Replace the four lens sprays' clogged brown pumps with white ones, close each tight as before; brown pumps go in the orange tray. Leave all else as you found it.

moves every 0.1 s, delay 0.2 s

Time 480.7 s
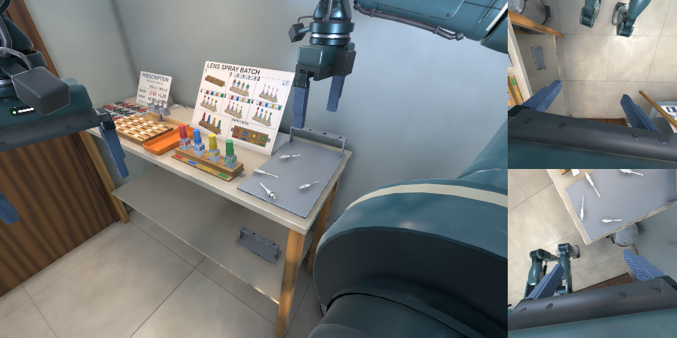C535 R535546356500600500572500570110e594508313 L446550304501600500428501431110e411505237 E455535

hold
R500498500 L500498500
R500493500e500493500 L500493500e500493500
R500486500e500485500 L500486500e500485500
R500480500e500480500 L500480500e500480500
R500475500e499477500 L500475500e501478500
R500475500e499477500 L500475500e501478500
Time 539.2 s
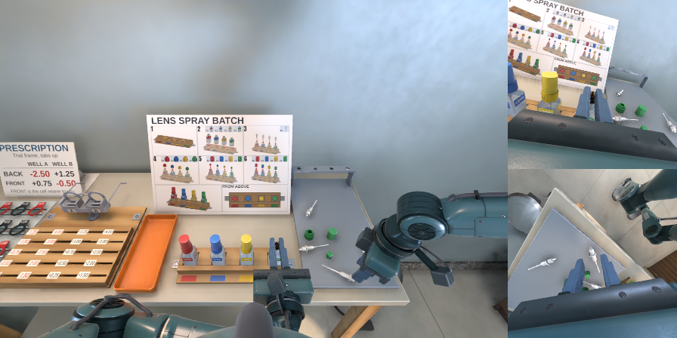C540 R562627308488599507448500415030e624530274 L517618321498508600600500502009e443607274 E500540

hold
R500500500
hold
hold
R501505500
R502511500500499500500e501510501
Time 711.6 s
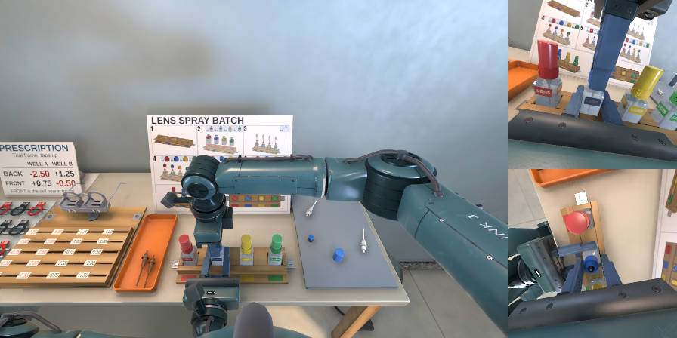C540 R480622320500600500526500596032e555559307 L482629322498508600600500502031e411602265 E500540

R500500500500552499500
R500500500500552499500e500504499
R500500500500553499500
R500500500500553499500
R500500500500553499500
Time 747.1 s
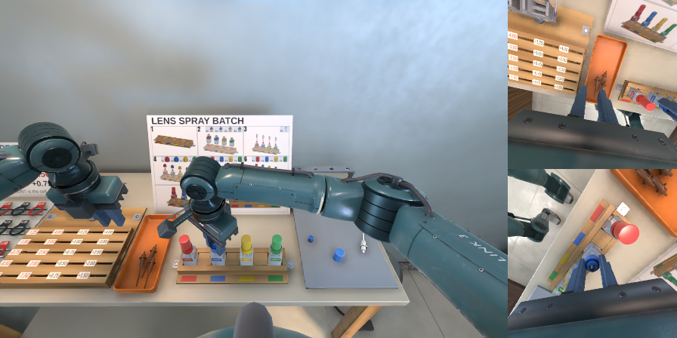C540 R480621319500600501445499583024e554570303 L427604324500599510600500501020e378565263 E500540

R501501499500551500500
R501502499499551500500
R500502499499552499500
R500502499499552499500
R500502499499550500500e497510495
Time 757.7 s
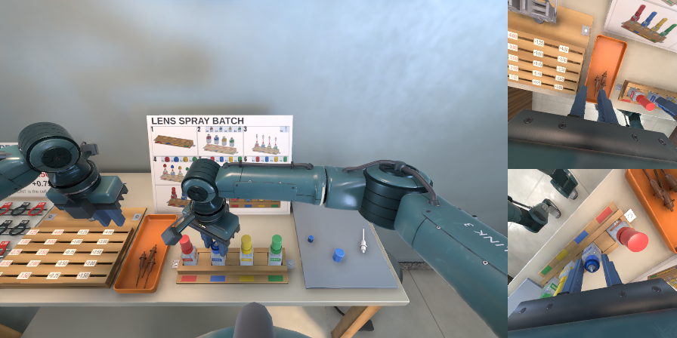C540 R480623319500600500403500524033e555562306 L427604324500599510600500501020e378565263 E500540

R500500500500485500500
hold
hold
R500500500500500500483
hold
hold
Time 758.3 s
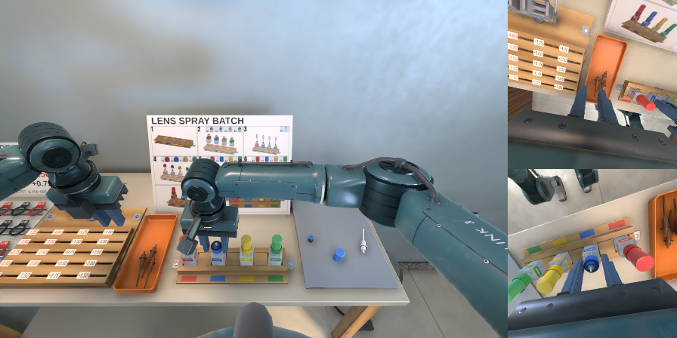C540 R480623319500600500400500505031e555561306 L427604324500599510600500501020e378565263 E500540

hold
hold
hold
R500500500500519500500
R500500500500538499500e499501500
R500500500500543499500
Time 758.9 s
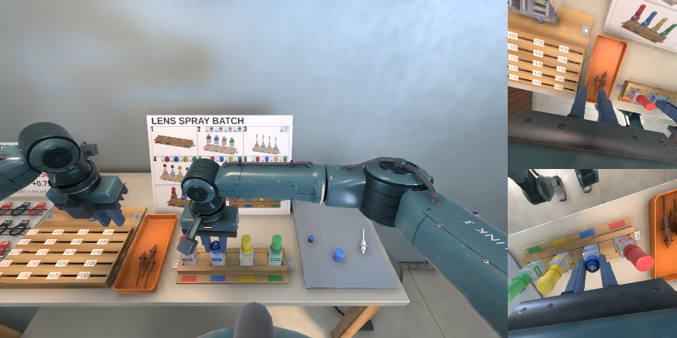C540 R480623319500600500400500509024e555562306 L427604324500599510600500501020e378565263 E500540

R500500500500543499500
R501501500500544500500
R501501500500544500500
R501501500499545499500
R500501499499544499500
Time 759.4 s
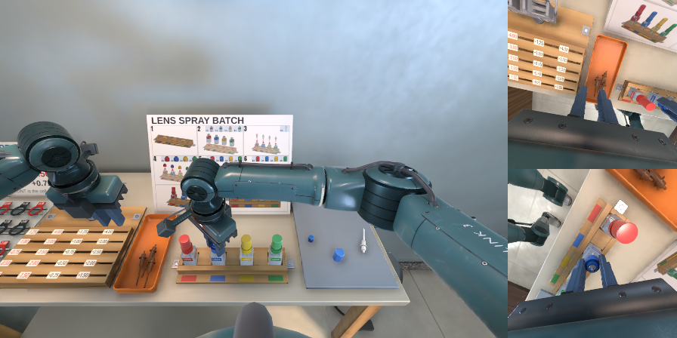C540 R480622319499600501440499580024e555565305 L427604324500599510600500501020e378565263 E500540

R500501499500544499500
R500501499499544499500
R500501499499544499500e498505498
R500501499499545499500
R500501499499545499500
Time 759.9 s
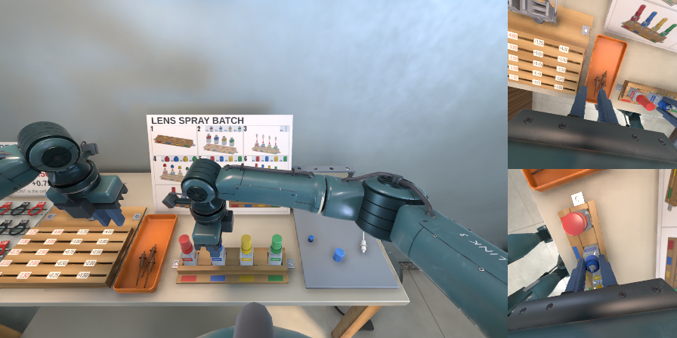C540 R480622319500600501520499598024e555569304 L427604324500599510600500501020e378565263 E500540

R500501499499544500500
R500501499499544500500
R500501499499545500500
R500501499500545499500
R500501499500541499500e498507496
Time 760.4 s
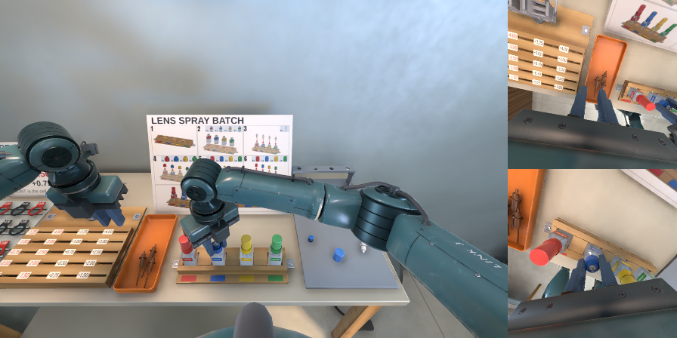C540 R480623319500600500587499549024e554574302 L427604324500599510600500501020e378565263 E500540

R500501499499531500500
R500501499499519500500
R499501499500513500500
R499501499500512500500
R500501500499512500500
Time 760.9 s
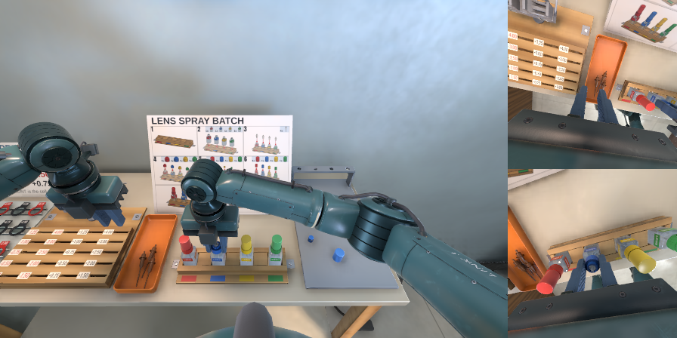C540 R480623319501600500600500492024e553577300 L427604324500599510600500501020e378565263 E500540

R500501500499512500500
R500501499500512500500
R499501499500512500500
R500501500499512500500
R500501500499512500500
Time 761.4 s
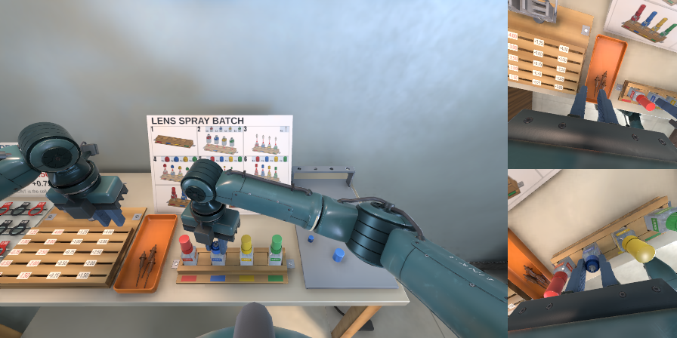C540 R480623319500600501595500469024e553579299 L427604324500599510600500501020e378565263 E500540

R500501499500509500500
R499501499500506500500
R500500500500499500500
hold
hold
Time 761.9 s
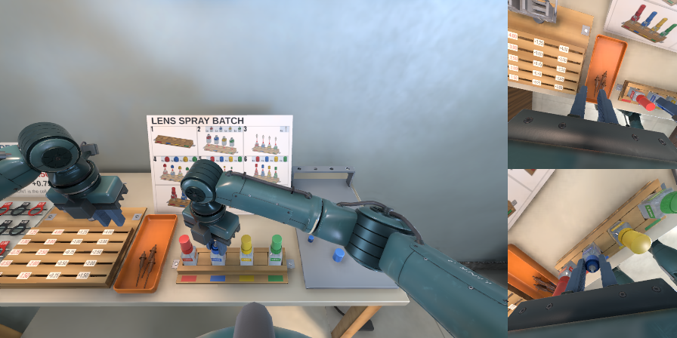C540 R480623319501600501589500454024e552580298 L427604324500599510600500501020e378565263 E500540

hold
hold
R500500500500508500500
R500500500500515500500
R500500500500511500500
hold
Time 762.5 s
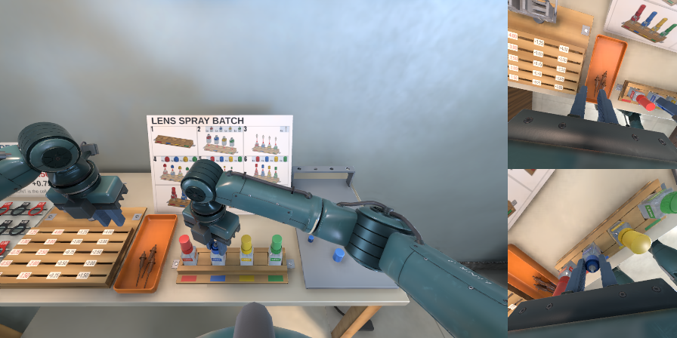C540 R480623319500600501586500449024e552580298 L427604324500599510600500501020e378565263 E500540

hold
R500500500499501500511
hold
hold
hold
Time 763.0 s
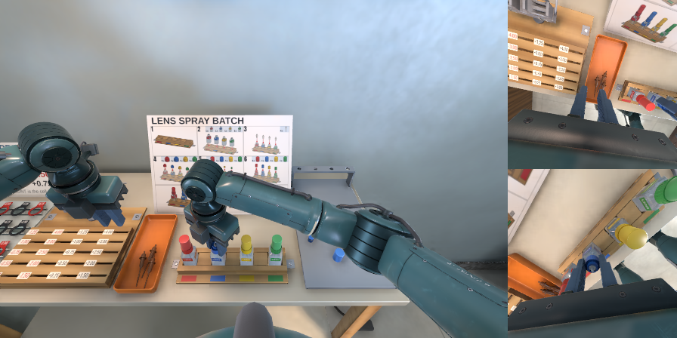C540 R480623319500600500583500444033e552581298 L427604324500599510600500501020e378565263 E500540

R500499500
R500493500
R500485500
R499471501501498500500e502476513
R501460501500495500492e505460520
R507461502500494500500e511458518
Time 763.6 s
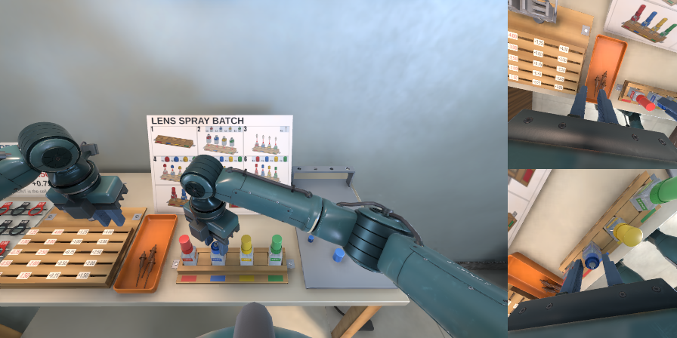C540 R480616319500600500583500445035e552576300 L427604324500599510600500501020e378565263 E500540

R515468504500493500500e518462514
R529480508499492500500e531472509
R544492512499490500500
R554498515499489501500
R560500516499489500500
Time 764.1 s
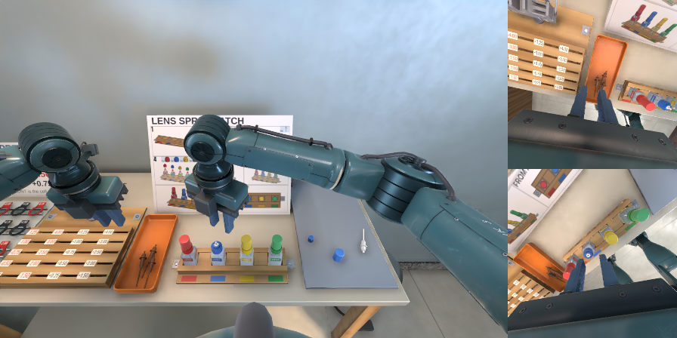C540 R490602322501600500590500456027e566559307 L427605324500599510600500501020e379565263 E500540

R561500516500489500500
R560501516500489500500
R558506515500487500500e544495483
R555513515500486500500
R544526512500487500500
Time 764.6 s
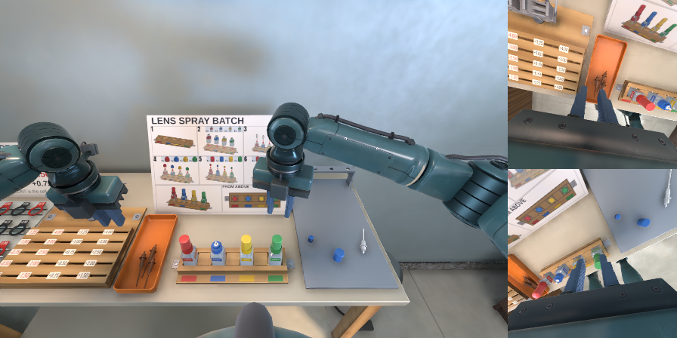C540 R526603332500600500598500479027e594558299 L427604324500599510600500501020e378565263 E500540

R532540508500489500500
R518546505500491500500
R508544502500492500500
R502533500500495499500
R500520500
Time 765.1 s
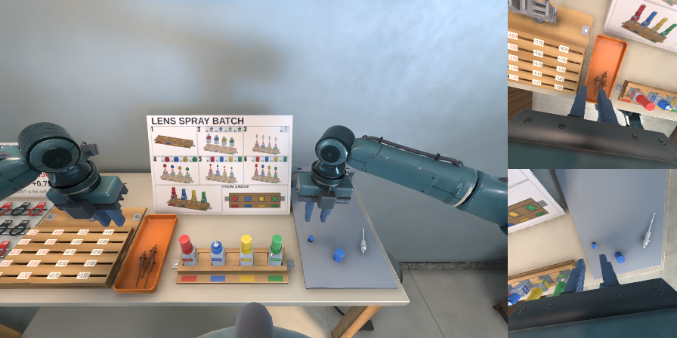C540 R541621336500600499600500498027e603565291 L427605324500599510600500501020e378565263 E500540

R500509500
R500503500
R500500500500499500500
hold
hold
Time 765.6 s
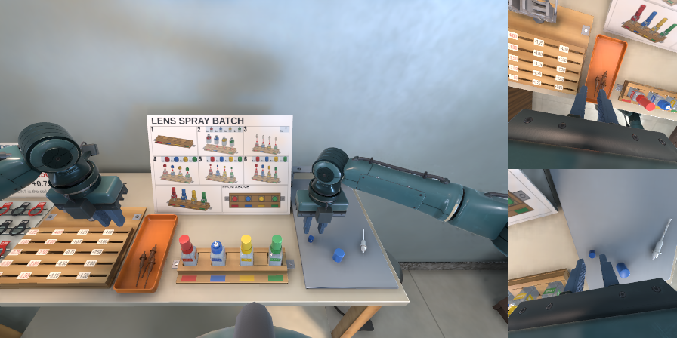C540 R541629336500600499600500501027e602568291 L427605324500599510600500501020e378565263 E500540

R500504500
R500510500
R500518499
R499522499
R500519500
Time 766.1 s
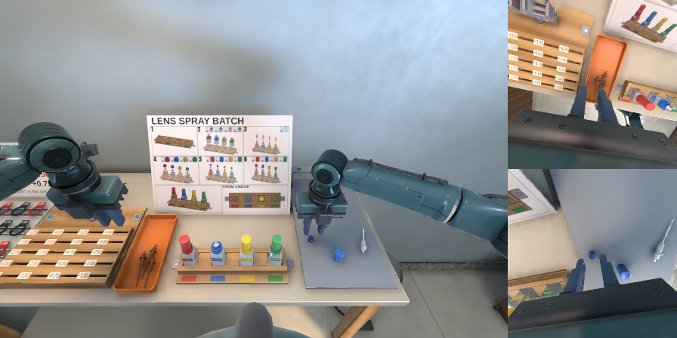C540 R541633336500600499600500502027e602570291 L427604324500599510600500501020e378565263 E500540

R500513500
R500506500
hold
hold
R500500500500500500480
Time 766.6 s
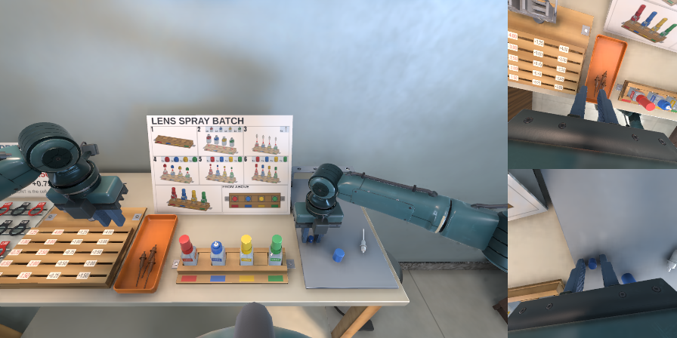C540 R541639336500600499600500502027e601572290 L427605324500599510600500501020e378565263 E500540

hold
hold
hold
hold
hold
hold
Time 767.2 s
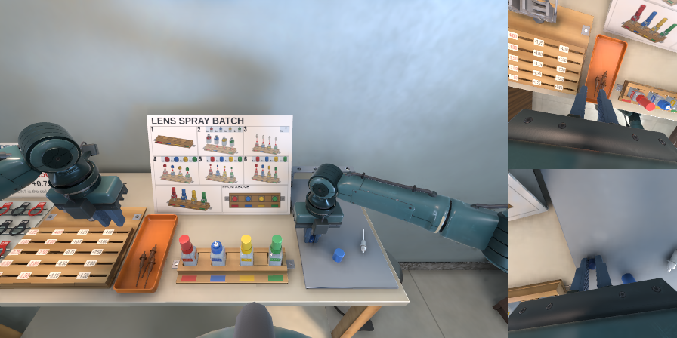C540 R541639336500600499600500502013e601572290 L427605324500599510600500501020e378565263 E500540

hold
R500493500
R500485500
R500472500
R500459500
R497448499
R492445498
